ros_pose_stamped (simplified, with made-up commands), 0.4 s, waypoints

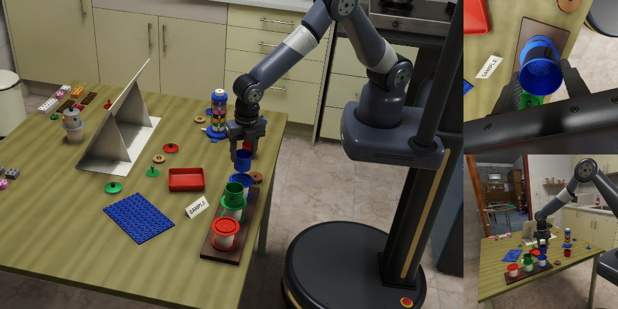R 489 285 943, 0 -1 -100, -89 -46 0, 52. Base. Camera 420 1548 1813, 7 -82 -57, -99 -12 5
pose: {position: {x: 0.4893, y: 0.2850, z: 0.9430}, orientation: {x: 0.855, y: -0.519, z: 0.001, w: 0.003}}
gripper: {position: 0.0525}
base: {forward: 0.0000, left: 0.0000, turn_left: 0.000}

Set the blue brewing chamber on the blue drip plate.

pose: {position: {x: 0.4887, y: 0.3009, z: 0.9335}, orientation: {x: 0.854, y: -0.520, z: -0.001, w: 0.000}}
gripper: {position: 0.0496}
base: {forward: 0.0000, left: -0.0001, turn_left: 0.000}
